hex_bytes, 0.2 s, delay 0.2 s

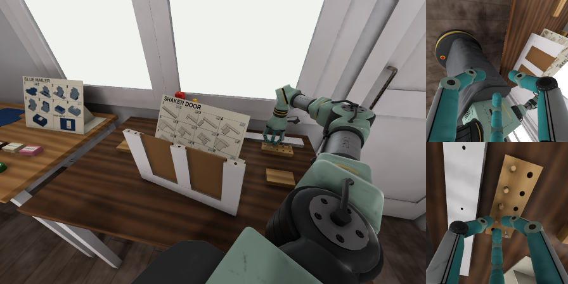R 300 497 642, 0 100 0, -48 0 -88, 17, tips 0 -17 147, 14 8 147, -14 8 146. L -445 210 -40, 38 82 43, -40 -27 87, 46, tips 0 31 146, 27 -15 146, -27 -16 146. Base. Head -48 38. Camera 548, 0 62 79, 100 0 0

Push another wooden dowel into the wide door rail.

7FA7FF809800800800E25800800800800800800800800800800800800800800800AD8800800800800800800800800800800800800800800
